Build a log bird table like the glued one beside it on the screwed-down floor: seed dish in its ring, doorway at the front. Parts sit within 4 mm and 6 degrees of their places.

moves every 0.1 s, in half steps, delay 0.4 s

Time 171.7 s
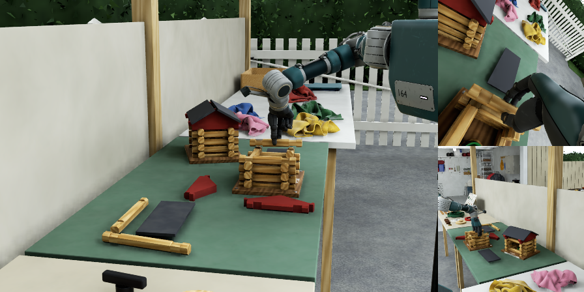C513 R543599691499600502524499597017t515529625i525560626m506562625r490543556l478542551e613527692

R502510499501500502500
R502510499
R500510497
hold
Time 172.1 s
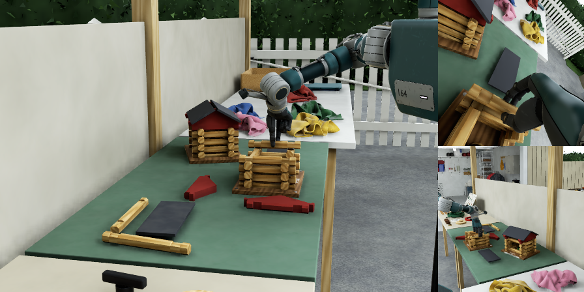C513 R542601692499600502525498597017t515529625i525560626m506562625r490543556l478542551e612527692

hold
R500500500t504521493m500492498
hold
hold
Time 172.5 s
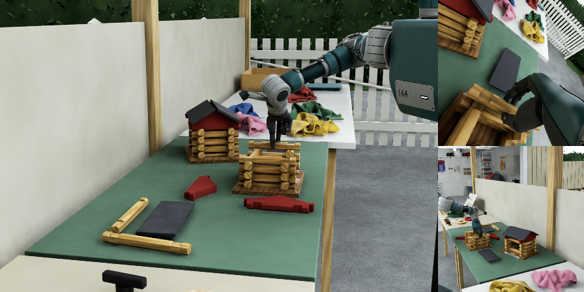C513 R542602692498600503525498597016t515529625i525560626m506561624r490543556l478542551e611527692

hold
hold
hold
R501490494
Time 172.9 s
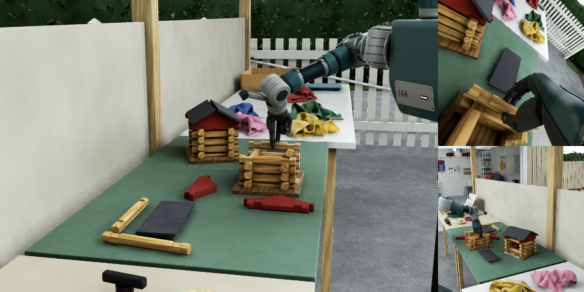C513 R542602692498600502525498597017t515529625i525560626m507562625r490543556l478542551e612527692

R501482492
R501484494
hold
hold
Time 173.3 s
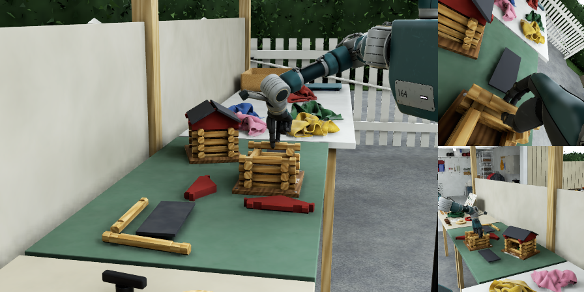C513 R542601692498600502525498597017t516529625i525560626m507562625r490543556l478542551e612527692

hold
R499500496499500496500
R497504492499498491500
R495508494497498490500
R496510495
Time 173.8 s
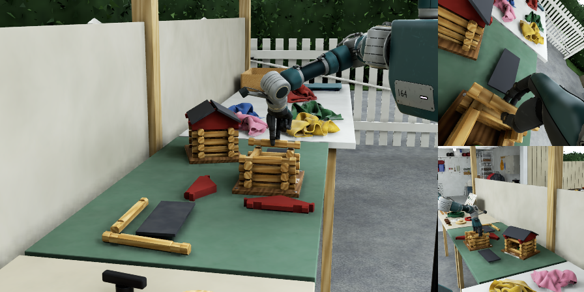C513 R542599691498600502525498597017t516529625i525560626m507562625r490543556l478542551e612527692

R499510496
R500510497
R502510499
hold
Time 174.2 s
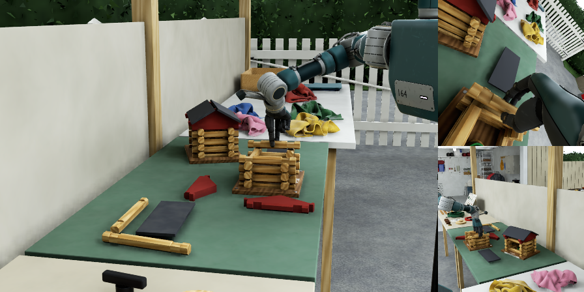C513 R541601690504600501524498597017t516529625i525560626m507562625r490543556l478542551e608527692

hold
R500506497499500498500
hold
hold
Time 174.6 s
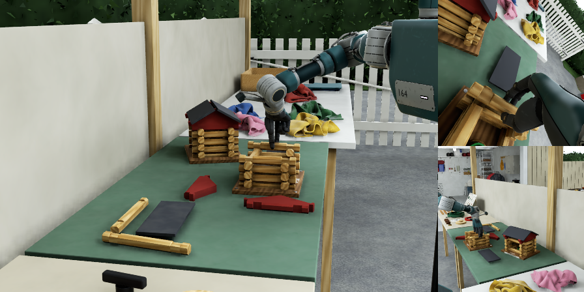C513 R542602690504600501524498597017t516529625i525560626m507561625r490543556l478542551e608526692

hold
hold
hold
hold
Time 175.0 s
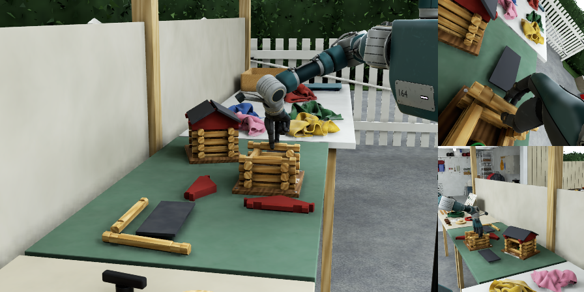C513 R541602690504600501524498597017t516529625i525560626m507561625r490543556l478542551e607526692

R500498497
R500490497
R502486496
R501482494
R501486494
Rm499491496
hold
